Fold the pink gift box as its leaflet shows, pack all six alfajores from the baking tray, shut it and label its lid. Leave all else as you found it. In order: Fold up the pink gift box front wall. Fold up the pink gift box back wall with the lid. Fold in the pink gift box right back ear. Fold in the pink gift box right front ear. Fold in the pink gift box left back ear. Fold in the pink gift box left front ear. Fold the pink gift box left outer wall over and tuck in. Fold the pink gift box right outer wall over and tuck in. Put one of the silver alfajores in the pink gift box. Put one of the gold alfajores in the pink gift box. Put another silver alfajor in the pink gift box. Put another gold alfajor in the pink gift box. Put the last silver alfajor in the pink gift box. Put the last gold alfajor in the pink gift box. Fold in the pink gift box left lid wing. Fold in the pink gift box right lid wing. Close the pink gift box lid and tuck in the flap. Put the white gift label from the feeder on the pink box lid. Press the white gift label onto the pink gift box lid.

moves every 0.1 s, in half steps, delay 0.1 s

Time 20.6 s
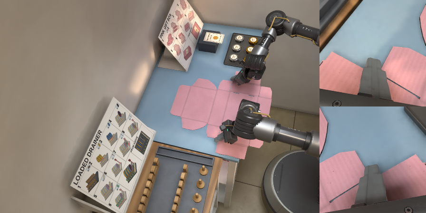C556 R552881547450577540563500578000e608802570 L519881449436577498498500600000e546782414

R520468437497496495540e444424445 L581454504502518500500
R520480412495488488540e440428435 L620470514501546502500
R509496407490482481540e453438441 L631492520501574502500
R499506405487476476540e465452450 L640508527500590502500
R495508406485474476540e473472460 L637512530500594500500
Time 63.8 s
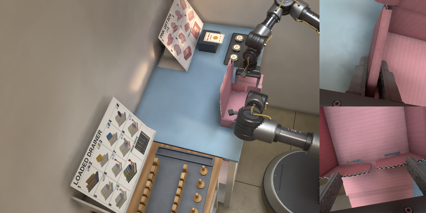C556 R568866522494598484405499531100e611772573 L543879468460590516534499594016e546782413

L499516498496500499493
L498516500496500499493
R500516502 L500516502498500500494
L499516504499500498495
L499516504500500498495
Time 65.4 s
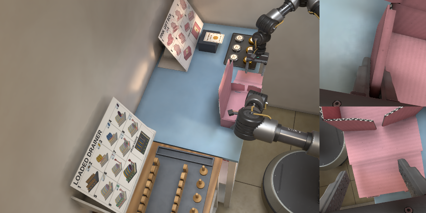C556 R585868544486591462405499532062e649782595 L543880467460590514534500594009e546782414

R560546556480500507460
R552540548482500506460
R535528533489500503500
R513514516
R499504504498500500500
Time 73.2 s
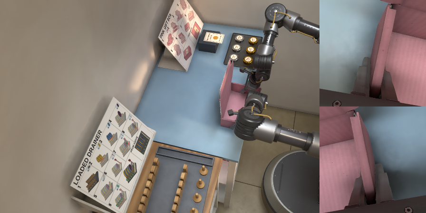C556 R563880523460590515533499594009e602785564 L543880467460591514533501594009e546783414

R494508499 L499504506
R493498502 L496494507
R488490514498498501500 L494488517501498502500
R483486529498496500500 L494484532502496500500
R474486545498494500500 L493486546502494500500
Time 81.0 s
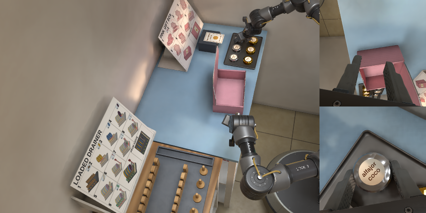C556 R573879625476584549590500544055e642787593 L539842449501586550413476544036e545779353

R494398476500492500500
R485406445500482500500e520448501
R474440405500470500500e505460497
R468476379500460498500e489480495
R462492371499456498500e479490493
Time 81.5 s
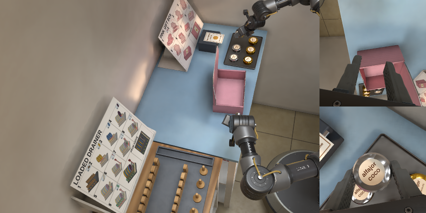C556 R570860611468583545582500558055e645777594 L540842448501586550413476544036e545779353

R461498367498454500500e474490489
R463500367498456500500
R466500366500456500500
R464498365500454500500
R465500370500456500500e448494477
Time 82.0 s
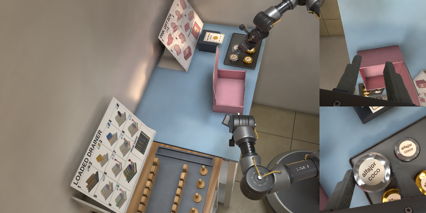C556 R561859577454584530553499585055e636775590 L540842449501586550413475544036e545779353

R463498367498456500500e441490471
R464500365498456500500e442494469
R464500365498456500500e437502464
R465500368500456500500e439502462
R465498368500456500500e438500458
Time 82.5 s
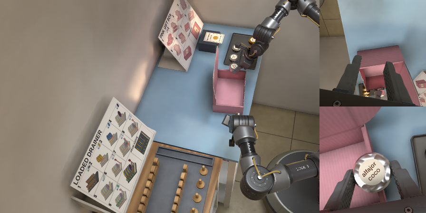C556 R553859546447584512521500598055e624774583 L540842449501586550413476544036e545779353

R465500368500454502500e439500454
R465500368498456500500
R470498381498460500500
R474498399500466500500
R484500434500478502500
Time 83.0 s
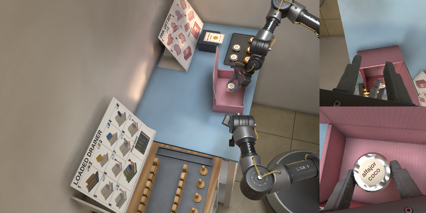C556 R545859513447584491483500599055e607775570 L539842449501586550413476544036e545779353

R491500469
hold
R502498500
hold
R498502500500498500500
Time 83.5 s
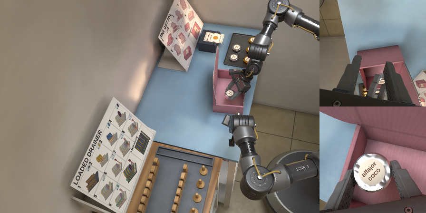C556 R543859504447584485473500596055e604776566 L540842449501586550413476544036e545779353

R491522504
R484546506
R478562507
R476564506e486542490
R476564506500500500500e488542491
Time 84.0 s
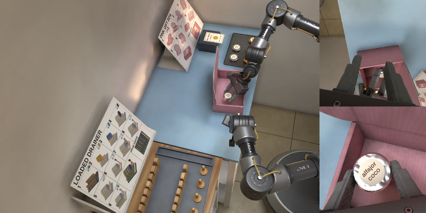C556 R540867505448584485472500596055e602782565 L540842449501586550413476544036e545779353

R478562505
R484546504
R491530504500500500514
R495510503500500500510
hold
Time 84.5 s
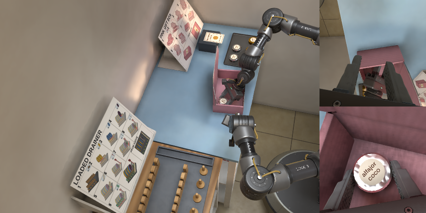C556 R535880506448584485472500596055e600791563 L539842449501586550413476544036e545779353

hold
hold
hold
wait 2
R516464496
R530428495500500500513
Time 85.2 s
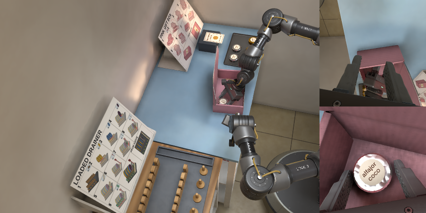C556 R536879506448584485472500596065e601790563 L539842449501586550413476544036e545779353

R545398501500502500500
R554396516500508500500e529418524
R558426556500522498500e545430536
R560468599499536498500e560462550
R560494624499544498500
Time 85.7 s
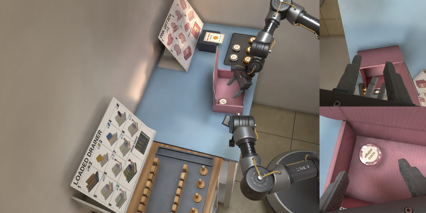C556 R549859516446584492486500599078e610774572 L540842448501586551413475544036e545779353

R558500630499544498500
R559500628501544496500
R559502628501546496500e575496548
R557502626500546498500e572496541
R557506626500544498500e577502540
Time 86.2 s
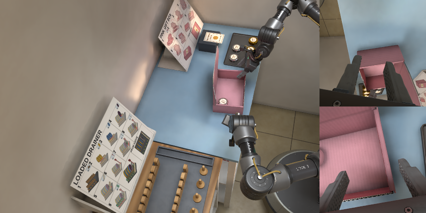C556 R561859545448585510522501598078e626774584 L540842449501586550413476544036e545779353

R559514628500546498500e574508535
R557520626500544498500e571512530
R557522626500544498500
R558520624500544498500
R560522624500546498500
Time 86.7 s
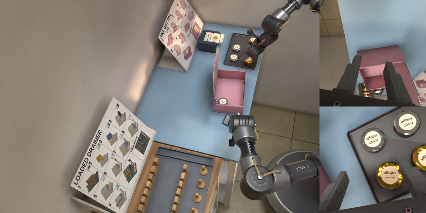C556 R577864581459586531561501579078e649777595 L540842449501586550413476544036e545779353

R558522624500544498500
R556522623500544498500
R555520619500542498500
R548518603500538498500
R537514581500530498500
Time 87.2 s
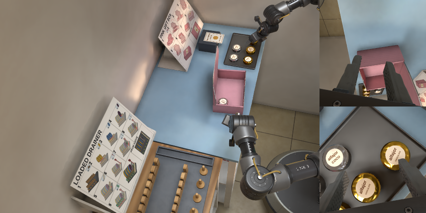C556 R590869612474587543586500551078e661783598 L540842449501586550413475544036e545779353

R521506547
R506502516500506500500
hold
hold
hold
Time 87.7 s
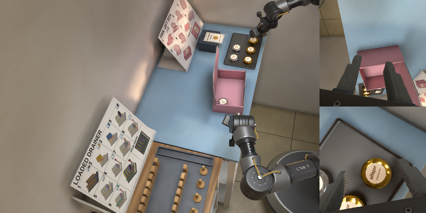C556 R593870618478587544590500545078e662783598 L540842449501586550413476544036e545779353

hold
R502526499
R504552499502500500500
R504556499
R502540499500500500472
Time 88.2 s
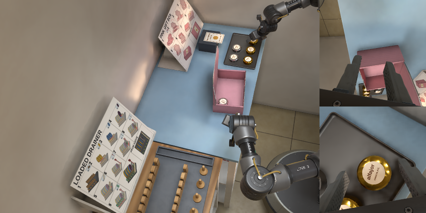C556 R593878618478587545590500544078e661787598 L540842449501586550413476544036e545779353

R502520499
hold
hold
hold
hold
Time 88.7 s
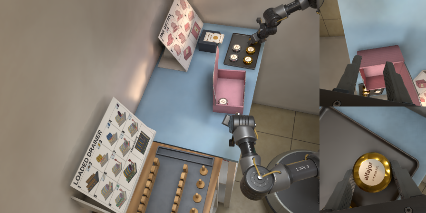C556 R594881618478587545590500545055e660788598 L540842449501586550413476544036e545779353

R500494500
R500472500
R499444498
R492414484
R484398465500498500500
R466420432500496500500e459458492
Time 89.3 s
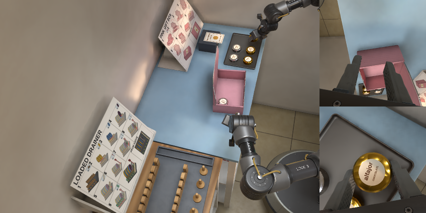C556 R593868616477587545589500545055e662782598 L540842449501586550413476544036e545779353

R448456402500494498500e419464484
R438486386500492498500e397472476
R436498379500492498500e382462462
R439500382500492500500e380460451
R441496380500492500500e379452439
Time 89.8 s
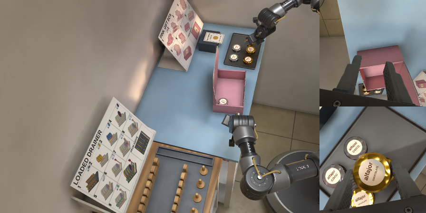C556 R581860593475586544587500549055e644775593 L539842449501586550413476544036e545779353

R442498378500492500500e378464428
R439500380500492500500e381464417
R437500379498492500500e387468406
R437498381498492500500e399474402
R441498380500492500500e408482399
